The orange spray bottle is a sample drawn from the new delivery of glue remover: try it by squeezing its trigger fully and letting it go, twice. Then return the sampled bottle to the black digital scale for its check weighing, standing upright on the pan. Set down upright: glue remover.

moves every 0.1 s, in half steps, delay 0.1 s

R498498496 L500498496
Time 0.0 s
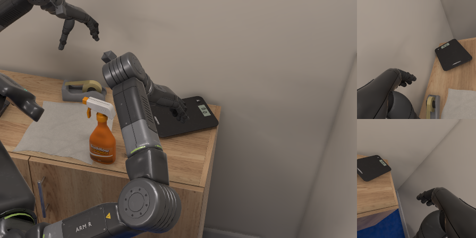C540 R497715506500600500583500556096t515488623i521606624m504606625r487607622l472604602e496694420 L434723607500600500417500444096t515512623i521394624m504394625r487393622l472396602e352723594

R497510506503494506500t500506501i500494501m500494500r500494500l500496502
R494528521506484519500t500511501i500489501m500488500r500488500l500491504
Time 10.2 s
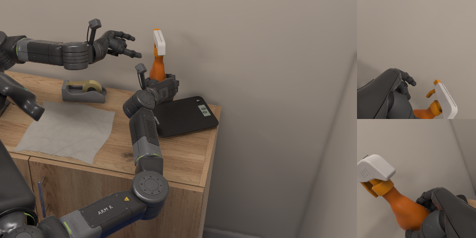C540 R497752602475536590596500527044t515518624i521577625m503578625r487577622l472573609e493749475 L478722601590536524526500403053t515499625i515407625m506456574r490460566l479461560e375730596

L559522514498504500500
L557520514500504500500e535506496
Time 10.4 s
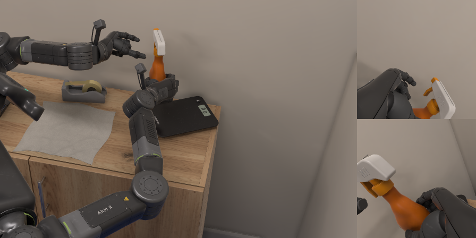C540 R496752602475536590596500527044t515518624i521577625m503578625r487577622l472573609e493749475 L482723602590536523525500403053t515499625i515407625m506456574r490460566l479461560e378730596

L549518511e531504495
L539510508e529506495
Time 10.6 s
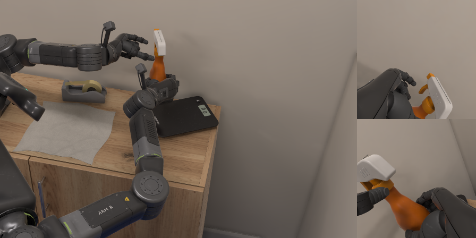C540 R497753602475536590596500527044t515518624i521577625m503578625r487577622l472573609e493749475 L490727605591537521523499403053t515499625i515407625m506456574r490460566l479461560e383731595

Rm501488498l499499500 L528508505e521506496
L518506502
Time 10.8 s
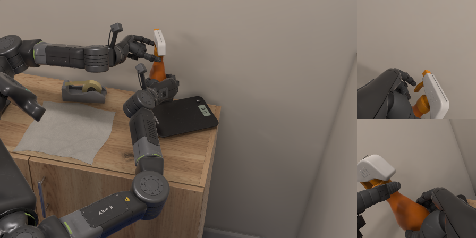C540 R497752602475536590596500527044t515518624i521577625m503578625r487577622l472573609e493749475 L494728606591536521523499403053t515499625i515407625m506456574r490460566l479461560e385732595

L508500499
hold
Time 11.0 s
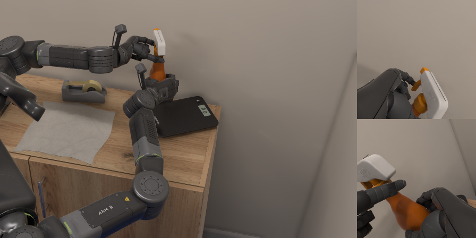C540 R497752602475536590596500527044t515518624i521577625m504578626r487578622l471573609e493749475 L496729606591536521523499403053t515499625i515407625m506456574r490460566l479461560e386732595

hold
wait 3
Rm501488497l501500500 L498494496
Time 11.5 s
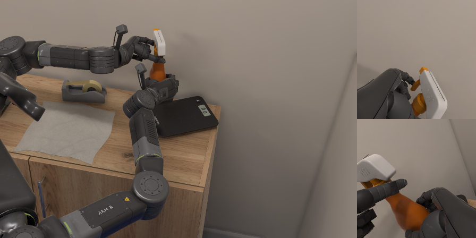C540 R497752602475536590596500527044t515518624i521577625m504578626r487578622l471573609e493749475 L496729606591536521523499403053t515499625i515407625m506456574r490460566l479461560e386732595

hold
hold
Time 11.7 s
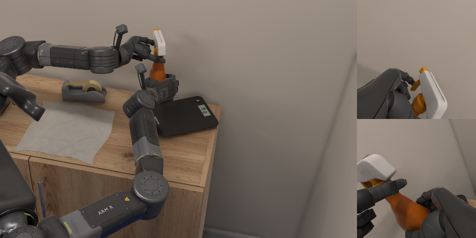C540 R497752602475536590596500527044t515518624i521577625m504578626r487578622l472573609e493749475 L496729606591536521523499403053t515499625i515407625m506456574r490460566l479461560e386732595

Rl501498500
hold
Lt500495500i500506500
L501498494t500490500i500511500
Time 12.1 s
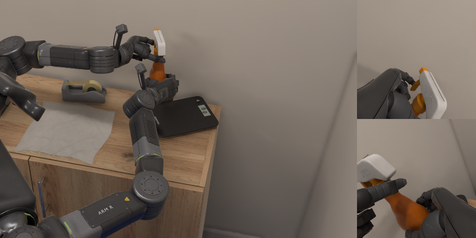C540 R497752602475536590596500527044t515518624i521577625m504578626r487578622l472573609e493749475 L496729606591536521523499403051t515498625i515408625m506456574r490460566l479461560e386732595

L501498492t500489500i500512500
Lt500490500i500499500
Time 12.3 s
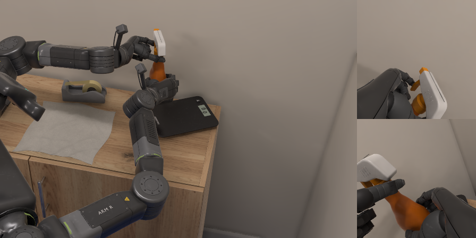C540 R497752602475536590596500527044t515518624i521577625m504578626r487578622l473572609e493749475 L496729606591536521523499403040t515490625i515416625m506456574r490460566l479461560e387732595

L499496492t500490500
L499496492t500496500i500510500m500500499
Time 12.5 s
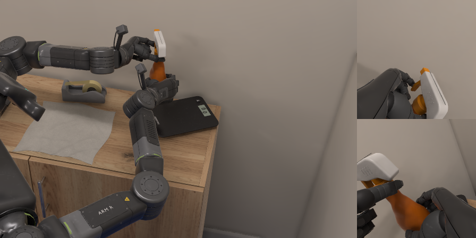C540 R497752602475536590596500527044t515518624i521577625m504578626r487578622l473572609e493749475 L496729605591536521523499403037t515486625i515412625m506456574r490460566l479461560e387732594

Lt500485498i502530496m500500497r500500497l500500498
L501496494t502471493i504543490
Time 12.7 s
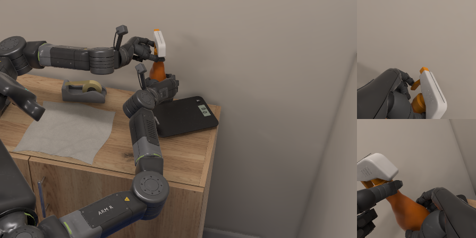C540 R497752602475536590596500527044t515518624i521577625m504578626r487578622l473572609e493749475 L496729605591536521523499403033t515486625i515419626m506456573r490460565l479461559e387732594

Lt503464490i505538489m500500497r500500497l501500497
L498494496t503459485i505534487m500500497r500500497
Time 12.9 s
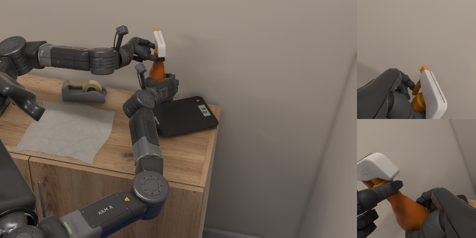C540 R496752602475535590596500527044t515518624i521577625m504578626r487578622l473572609e493749475 L496729605591536521523499403025t516482624i515428625m506456571r490460563l479460557e387732594

Lm500500497l501500498
Lt501460486m500500497r500500497l500500498
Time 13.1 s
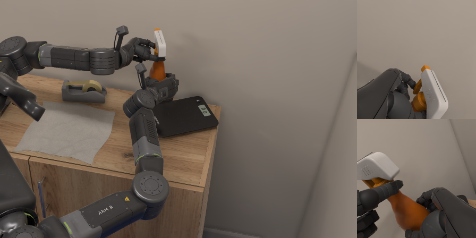C540 R496752602475535590596499527044t516518625i521578625m504578626r487577622l473572609e493749475 L496729604591537521523499403025t518482624i520428625m506456569r490460562l479460556e387732594

Lt499461486i499535486m500500497l500500498
L498492502502500498500t499479495i498520494m500500499r500500499l500500499
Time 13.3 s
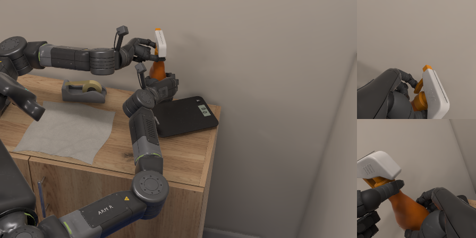C540 R496752603475535590596499527044t517518625i521578625m504578626r487577622l473571609e493749475 L496729604591537521523498403025t519482624i522428625m506456568r490460560l479460555e388732594

L498492502t501500500i501500500m500500502r500500502l500500501
L496494502t501501500i502499500r500500502
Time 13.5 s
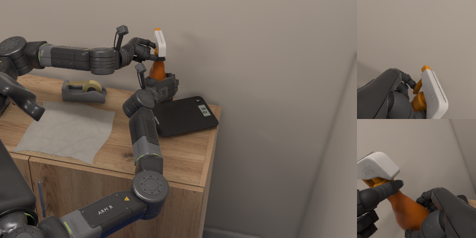C540 R496752602475535590596499527044t516518625i521577625m504578626r487577622l473571609e493749475 L496729605591536521523498403026t518482624i518428625m506456567r490460560l479460554e387732594

L496492502t501500500i501499500
Lt501497500i501504500
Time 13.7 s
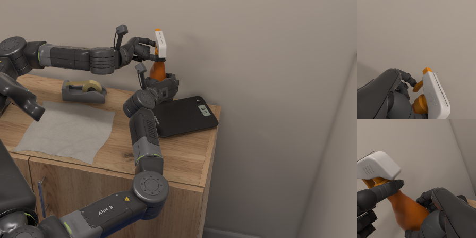C540 R497752602475535590596499527044t516518624i521577625m504578626r487577622l473571609e493749475 L496729606591536521523499403037t517490625i520419626m506456569r490460562l478460556e387732595

L498494498i502504500
L498496498t501502499i500498500m500500502r500500502l501500502
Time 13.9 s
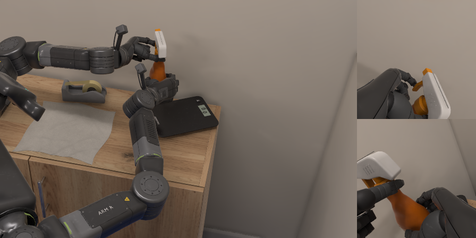C540 R497752602475535590596499527044t516518624i521577625m504578626r487577622l473571609e493749475 L496729606591536521523499403038t517491625i521419626m506456569r490460562l478460556e387732595

L498496500t500508499i498490500m500500504l501501502
L498496500t499508500i497488500r500499503l500501502
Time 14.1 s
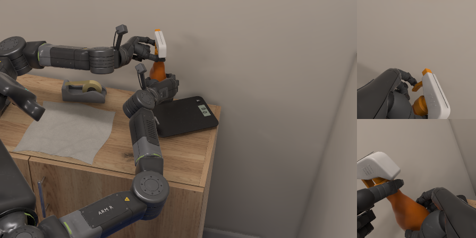C540 R497752602475536590596500526044t516518624i521577625m504578626r487577622l473572609e493749475 L496729606591536521523499403042t517493624i520415626m506456571r490460563l479461557e387732595

Lt499507500i495492499m500500503r500500502l500500502
Lt499504500i496500499r500500502
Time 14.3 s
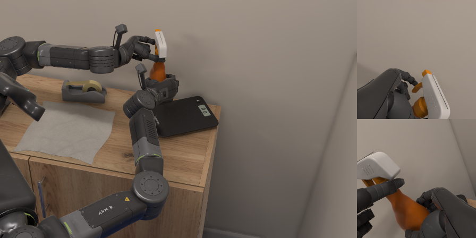C540 R497753602475536590596500527044t516518624i521577625m504578626r487577622l473572609e493749475 L496729606591536521523499403051t515498624i517407626m506456573r490460565l479461558e386732595

Lr500500501
Lt500501500
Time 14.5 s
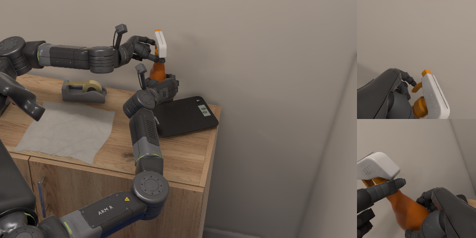C540 R497752602475536590596500527044t516518624i521577625m504578626r487577622l473572609e493749475 L496729606591536521523499403052t515500624i515409625m506456574r490460566l479461559e386732595

Lt500499500
Lt500498500
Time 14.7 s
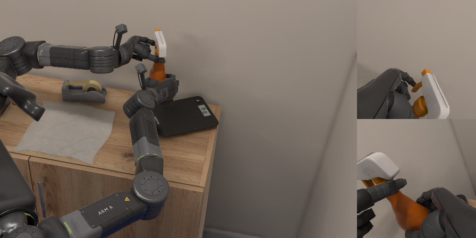C540 R497752602475536590596500527044t516518624i521577625m504578626r487577622l473572609e493749475 L496729606591536521523499403051t515499624i515409625m506456574r490460566l479461559e386732595

L500498496t500497500
hold
hold
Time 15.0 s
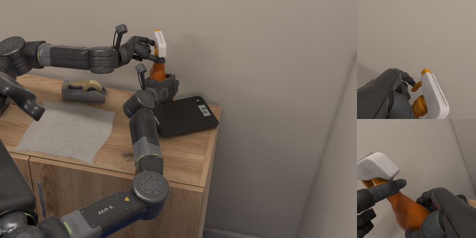C540 R497752602475536590596500527044t516518624i521577625m504578626r487577622l473572609e493749475 L496729606591536521523499403049t515497624i515409625m506456574r490460566l479461559e387732595

hold
L498498496t500494500i500507500
L499498494t500488500i500513500
L499496492t500488500i500513500
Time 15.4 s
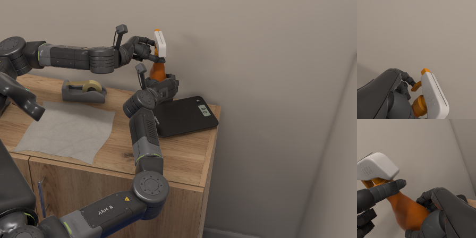C540 R497752602475536590596500527044t515518624i521577625m504578626r487577622l473572609e493749475 L496729606591536521523499403044t515494624i515414625m506456574r490460566l479461559e387732595

L501496492t500489500i500504500
L501496492t501488499i501514499m500500499r500500499
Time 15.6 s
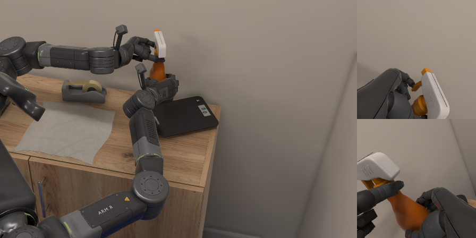C540 R497752602475536590596500527044t515518624i521577625m504578626r487577622l473572609e493749475 L496729606591536521523499403038t514490624i515418625m506456574r490460566l479461559e387732595

Lt503474495i503530494m500500497r500500497l500500498
L499496494t504463490i505541488l501500497
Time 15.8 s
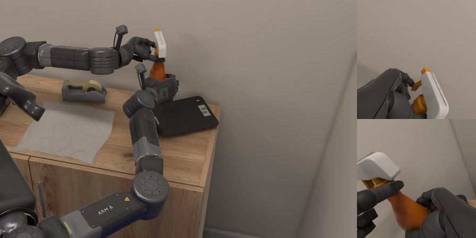C540 R497752602475536590596500527044t515518624i521577625m504578626r487577622l473572609e493749475 L496729605591536521523499403035t514487624i515417625m506456574r490460565l479461559e387732595

L499494494t503464490i505534489m500500497r500500497
Lt502461487i506535487m500500497r500500497l501499498
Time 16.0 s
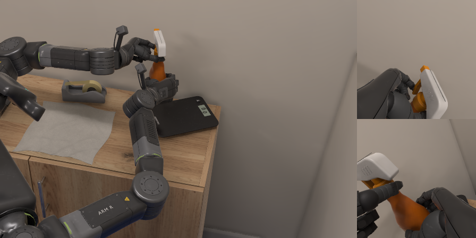C540 R496752602475535590596500527044t515518624i521577625m504578626r487577622l473572609e493749475 L496729605591536521523499403024t516481624i514428624m506456571r490460563l479461557e387732594

L498494496m500500497r500500497l500500498
Lm500500497r500500497l500500498
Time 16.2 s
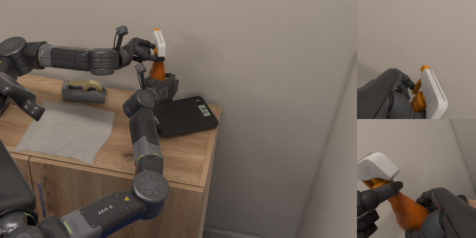C540 R496752602475536590596499527044t516518624i521577625m504578626r487577622l473572609e493749475 L496729605591536521523499403023t515481624i514428625m506456569r490460561l479460556e387732594

Li506536486m500500497r500500497l500500498
hold
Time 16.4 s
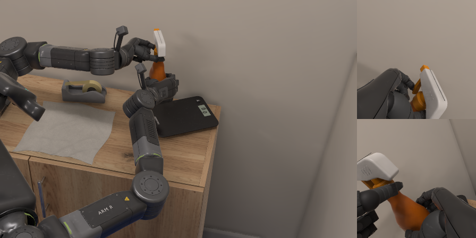C540 R496752602475536590596499527044t516518625i521577625m504578626r487577622l473572609e493749475 L496729605591536521523499403022t513479624i514428625m506456567r490460559l479460554e387732594

Lt505468490i505533488m500500497r500499498l500499498
R500498496500500502500 L496490496t505464487i504536485
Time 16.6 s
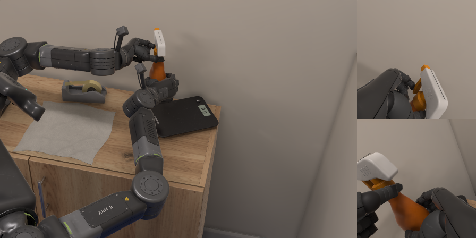C540 R497752602476536590596499526044t516518625i521577625m504577626r488577622l473572609e493749475 L496730605591536521523499403021t513479624i517429625m506456566r491460558l479460553e388732594

L496488496t506465488i505535486m500499498
Lt506466489i506533488r499499499l500499499
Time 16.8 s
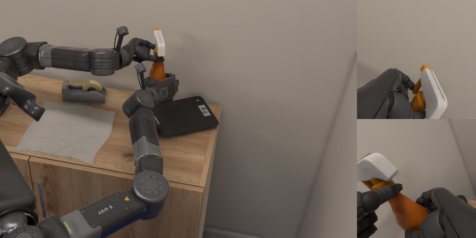C540 R497752602476536590597500526044t516518625i521577625m505577626r488577622l473572609e493749475 L496729605591536521523499403021t512479623i515429625m506456564r491460557l479459552e388732594

Lt507464487i506535486m500499499
Lr500498499
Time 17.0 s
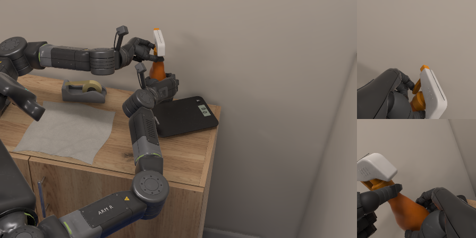C540 R497752602476536590597500526044t516518625i521577625m505577626r488577622l473572609e493749475 L496729605591536521523499403022t513479623i515429625m506455563r490458556l478458551e388732594

hold
Lt505476494i504524493r500499500
L496492498t500494499i500506499r500501500
L496492500t499501500i499500500
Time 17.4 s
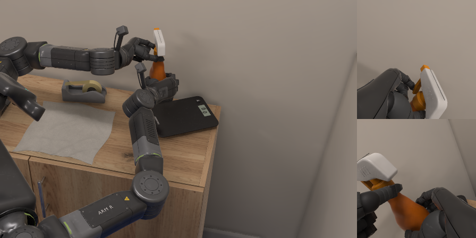C540 R497752602476536590597500526044t516518625i521577625m505577626r488577622l473572609e493749475 L496729605591536521523499403023t513479624i515428625m506455563r490458556l478458551e388732594

R498500496 Lt500501500i499499500
L496494500t502499500i501502500
